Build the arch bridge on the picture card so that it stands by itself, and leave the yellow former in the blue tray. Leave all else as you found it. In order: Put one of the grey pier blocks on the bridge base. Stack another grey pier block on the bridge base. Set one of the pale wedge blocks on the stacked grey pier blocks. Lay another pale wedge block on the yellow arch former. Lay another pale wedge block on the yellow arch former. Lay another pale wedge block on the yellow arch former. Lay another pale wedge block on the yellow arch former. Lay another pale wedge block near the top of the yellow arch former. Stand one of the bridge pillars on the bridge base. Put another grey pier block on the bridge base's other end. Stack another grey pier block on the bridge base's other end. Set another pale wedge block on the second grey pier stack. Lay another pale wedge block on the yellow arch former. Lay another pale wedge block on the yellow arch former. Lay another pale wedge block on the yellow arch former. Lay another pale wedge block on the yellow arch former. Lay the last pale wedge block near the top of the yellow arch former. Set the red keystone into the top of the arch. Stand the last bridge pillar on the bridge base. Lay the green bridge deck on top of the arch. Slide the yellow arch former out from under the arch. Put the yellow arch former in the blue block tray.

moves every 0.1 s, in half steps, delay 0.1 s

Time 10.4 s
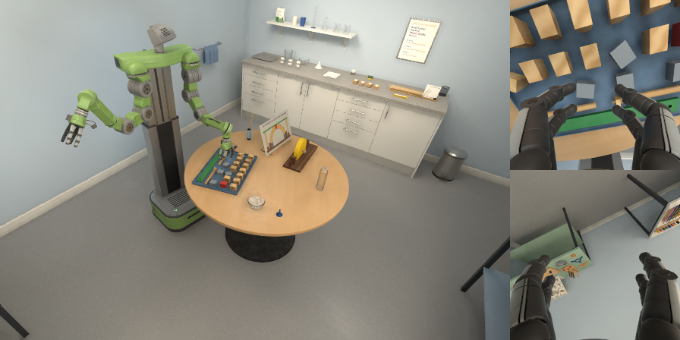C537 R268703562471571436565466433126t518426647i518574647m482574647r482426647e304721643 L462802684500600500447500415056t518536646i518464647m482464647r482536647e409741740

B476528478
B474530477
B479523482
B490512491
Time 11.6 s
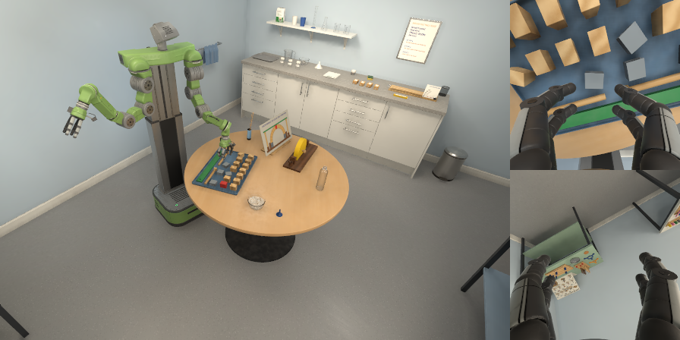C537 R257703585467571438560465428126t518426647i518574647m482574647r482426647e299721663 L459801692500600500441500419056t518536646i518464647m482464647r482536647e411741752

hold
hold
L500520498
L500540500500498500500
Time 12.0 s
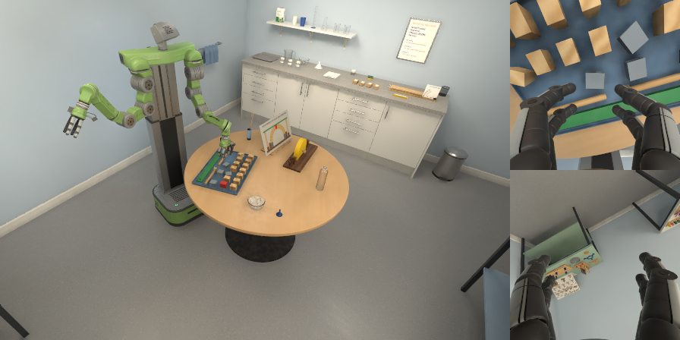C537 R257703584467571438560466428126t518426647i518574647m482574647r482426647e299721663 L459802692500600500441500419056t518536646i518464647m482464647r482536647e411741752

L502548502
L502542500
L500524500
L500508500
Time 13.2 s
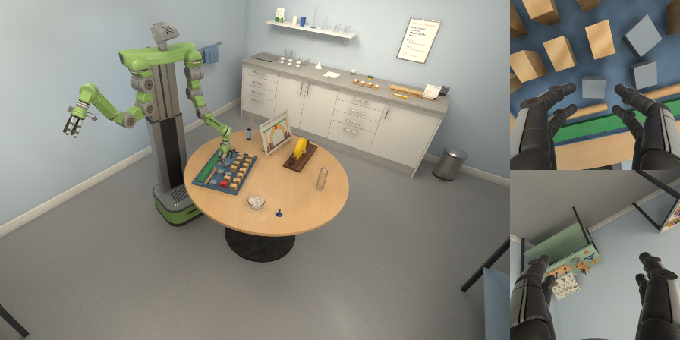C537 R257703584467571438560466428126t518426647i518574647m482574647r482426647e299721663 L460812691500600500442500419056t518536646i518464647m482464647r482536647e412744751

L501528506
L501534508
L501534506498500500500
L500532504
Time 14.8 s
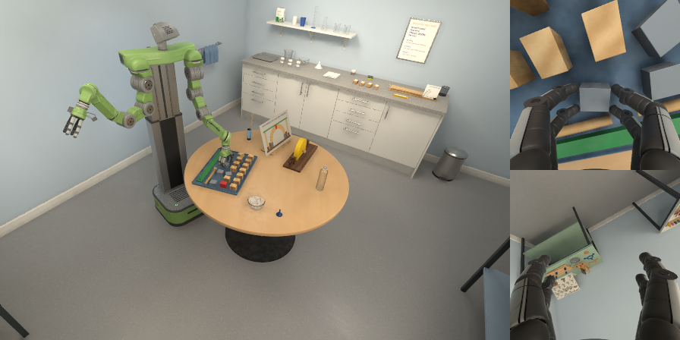C537 R257703584467571438560466428126t518426647i518574647m482574647r482426647e299721663 L460823692500600500441500419045t518530646i518469647m482469647r482531647e412746751

Lt500498499i500503499m500504499r500497499
L500496504t500493499i500510498m500511498r500489498
L500480504t500487497i500518495m500518495r500482495
L502462502t500486496i500520494m500520494r500479494
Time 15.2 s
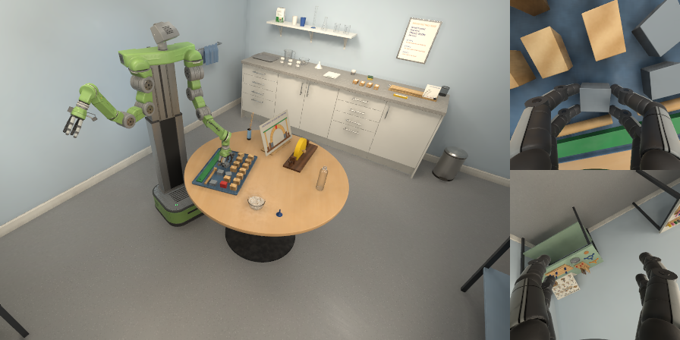C537 R257703584467571438560466428126t518426647i518574647m482574647r482426647e299721663 L460822692500600500441500419041t518528646i518472646m482472646r482528646e412746751

L506440503498502500500t500488497i500518495m500518495r500482495
L510428505500506502500t500491498i500514497m500514497r500486497
L525426507500518502500t500493498i500511497m500511497r500489497
L545432511502528500500t500494499i500509498m500509498r500491498
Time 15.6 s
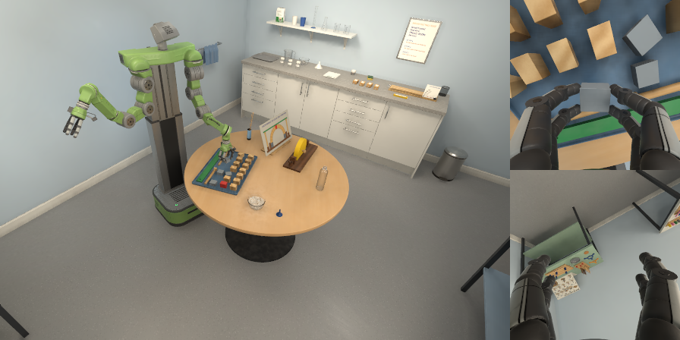C537 R257703584467571438560466428126t518426647i518574647m482574647r482426647e299721663 L461809693500600499438500421040t518528646i518472646m482472646r482528646e411744752

L557438512502534500500t500495499i500508498m500508498r500492498
L559442512500536500500i500507499m500507499
L559440512500538500500r500492499
L559442516502538500500e540482482
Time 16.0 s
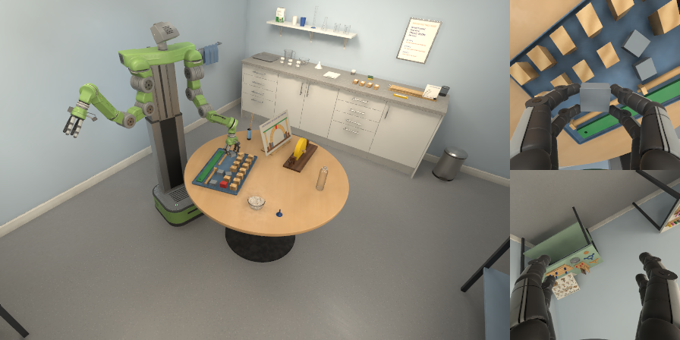C537 R257703584467571438560466428126t518426647i518574647m482574647r482426647e299721663 L473796695500600499420500439041t518528646i518472646m482472646r482528646e417739749

L559442514500536500500t500495499r500493499e542480482
L557442514500536500500e542476482
L553444512500534500500t500496499i500506499m500506499r500494499e540472484
L547454513500530500500t500497499i500505499m500505499r500495499e536476486
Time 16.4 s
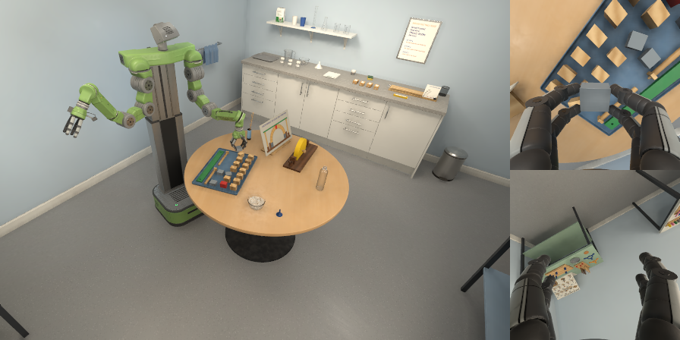C537 R257703584467571438560466428126t518426647i518574647m482574647r482426647e299721663 L485784697500600500407500463041t518528646i518471646m482471646r482528647e425735746

L535466510500522500500e529480489
L523476508500514500500e519486492
L512486505t500495499i500507498m500507498r500493498e509492495
L504494502500502498500t500494499i500509498m500509498r500491498e502498496
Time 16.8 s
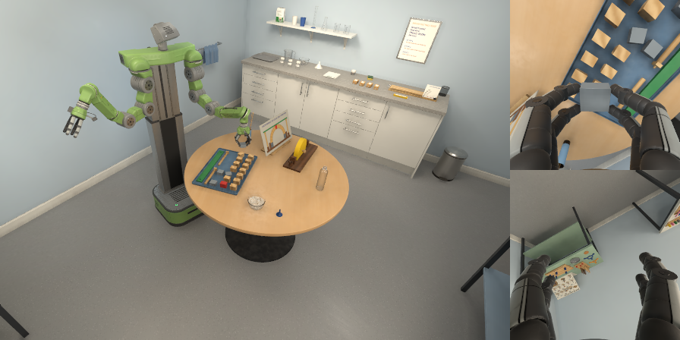C537 R257703584467571438560466428126t518426647i518574647m482574647r482426647e299721663 L492778699500600499403500477041t518529646i518471646m482471647r482529647e431731744

Lt500493499e500500498
Lm500509498r500490498
Lt500494499m500508498r500491498
Lt500496499i500506499m500507499r500493499
Lt500497499i500504499m500505499r500495499
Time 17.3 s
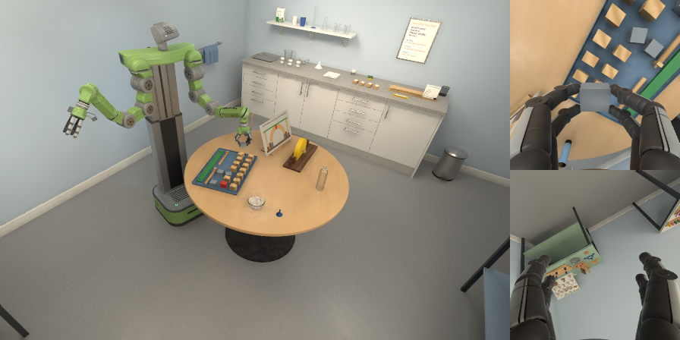C537 R257703584467571438560466428126t518426647i518574647m482574647r482426647e299721663 L492777699500600500403500478041t518528646i518471646m482472646r482528646e431730744

L500500502t500498499i500503499m500503499r500497499
Lm500502499r500497499
Lt500497499i500505499m500505499r500495499
Lt500493499i500510498m500510498r500490498
Lt500489497i500515496m500516496r500485496
Lt500489497i500516496m500517496r500483495 B500502499
Lt500491498i500514497m500514497r500486496 B499507498
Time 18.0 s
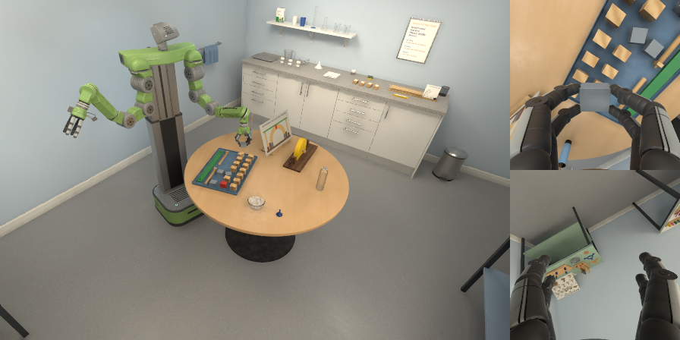C537 R257703584467571438560466428126t518426647i518574647m482574647r482426647e299721663 L492777699501600500403500478040t518528646i518472646m482472646r482528646e431730744

Lt500493499i500511498m500511498r500489498 B499513495
Lt500494499i500509498m500509498r500491498 B500520492
Lt500495499i500507499m500507499r500493499 B500528489
L503502506500500502500t500497499i500505499m500505499r500495499 B499535487
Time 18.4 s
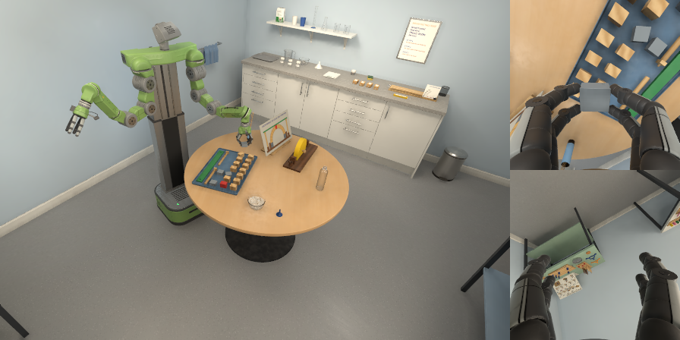C537 R258703590466571439559465427126t518426647i518574647m482574647r482426647e302721667 L495777700501600500402501479040t518528646i518472646m482472646r482528646e435731746

Lt500498499i500503499m500503499r500496499 B499541484
Li500502499m500502499r500497499 B500546482
L500498502i500504499m500504499r500496499 B500552480
Lt500494499i500509498m500509498r500491498 B500556478
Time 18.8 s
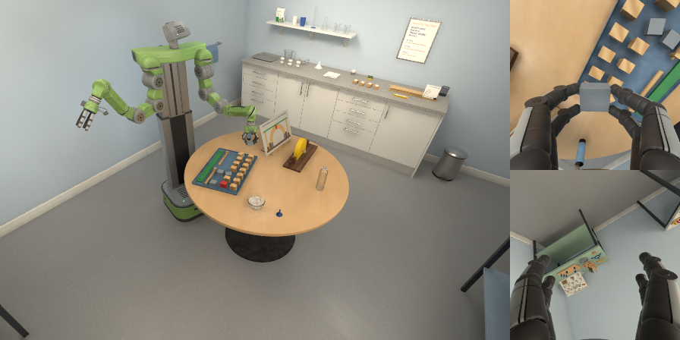C537 R265703607463571440556465424126t518426647i518574647m482574647r482426647e310721680 L506778706500600500401500484042t518529646i518471646m482471646r482529646e447730754

Lt500490498i500515497m500515497r500486497 B500560476
Lt500489497i500517496m500517496r500484496 B500564475
Lt500490497i500515496m500515496r500485496 B500567475
Lt500493498i500511497m500511497r500489497 B500569474
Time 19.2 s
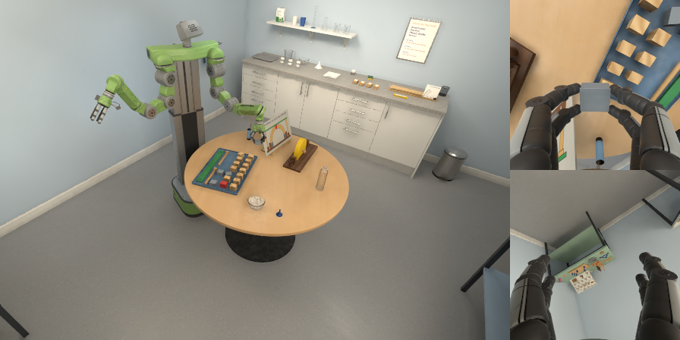C537 R274703630459571443550466421126t518426647i518574647m482574647r482426647e324721699 L522777711500600500400500491040t518528646i518472646m482472646r482528646e466730763

Lt500495499i500508498m500508498r500492498 B500570473
Lt500496499i500506499m500506499r500493499 B500571472
Lr500494499 B500571472
Lr500493499 B500570473
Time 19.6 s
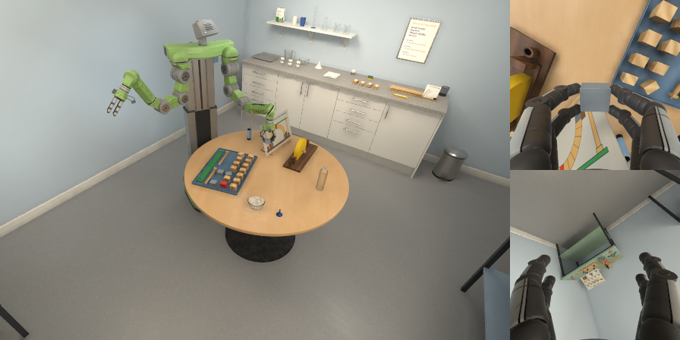C537 R287703656454571447543465417126t518426647i518574647m482574647r482426647e343721721 L541778717500600500400500499041t518529646i518472646m482472646r482529646e489730773

Lt500495499i500507499m500507499r500492498 B500568474
Lm500508498 B500565474
B500563475
B500559477
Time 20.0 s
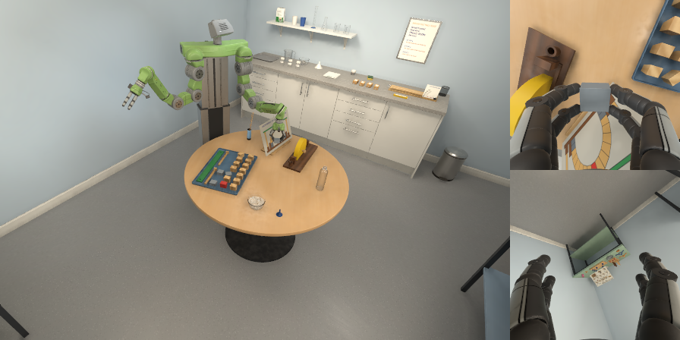C537 R302703680450571450537465414126t518426647i518574647m482574647r482426647e362721740 L560778720500600500400500507041t518528646i518471646m482471646r482528646e512730780

Lm500507498r500493498 B500555479
B500550481
Li500506499m500506499 B500544483
Li500507499m500507499 B499538485
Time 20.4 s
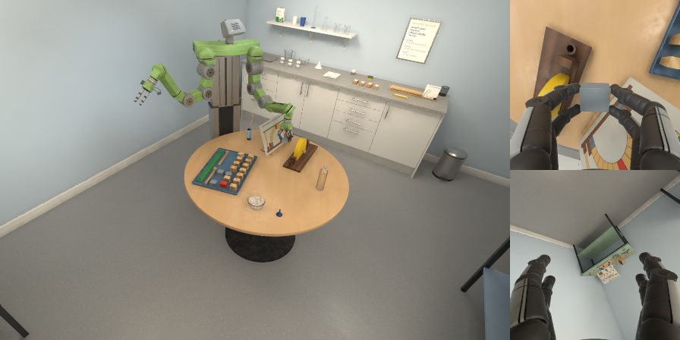C537 R315703697447571453532465412126t518426647i518574647m482574647r482426647e379721755 L575778722500600500401500513041t518528646i518471646m482471646r482528646e531730785

Lt500494499i500509498m500508498r500492498 B499532487
Lm500509498 B500525490
Lt500495499i500508498r500492499 B500518493
Lm500507499r500493499 B500511496
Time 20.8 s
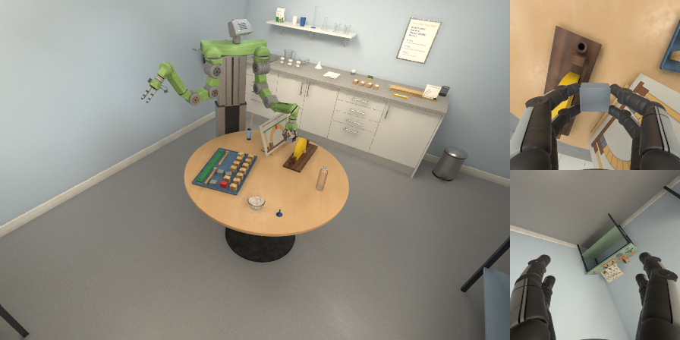C537 R322702707445571455528465411126t518426647i518574647m482574647r482426647e390721763 L583778723500600500401500517041t518528646i518471646m482471646r482528646e543730788

Lt500496499i500506499m500506499r500494499
Lt500497499i500505499m500505499r500495499
hold
Lr500496499
